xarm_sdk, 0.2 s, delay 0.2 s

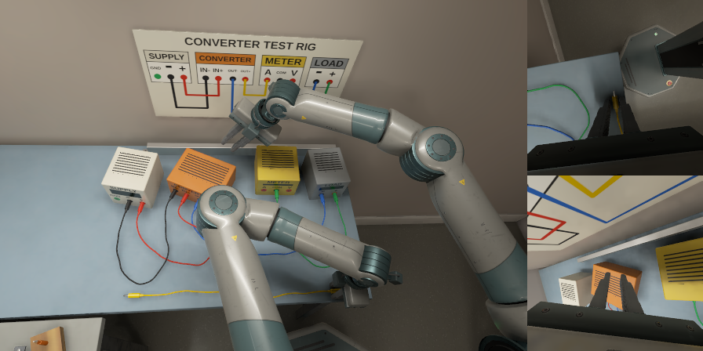R 769 198 169, 25 41 -88, -53 -70 -48, 23. L 325 -6 12, 0 0 -100, -97 23 0, 21. Base. Camera 228 331 931, 47 -22 -85, -27 -96 10
right.set_servo_cartesian([769.4, 197.8, 169.3, -151.4, 2.4, -36.1])
right.set_gripper_position(154)
left.set_servo_cartesian([325.1, -6.5, 12.1, -180.0, 0.2, -103.4])
left.set_gripper_position(140)
base.move(0.0, 0.0, 0.0)

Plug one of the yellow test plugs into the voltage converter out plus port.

right.set_servo_cartesian([769.5, 197.7, 169.2, -151.4, 2.4, -36.1])
left.set_servo_cartesian([327.2, -3.6, 22.3, -180.1, 0.1, -102.9])
left.set_gripper_position(1)
base.move(0.1, -0.2, 0.0)
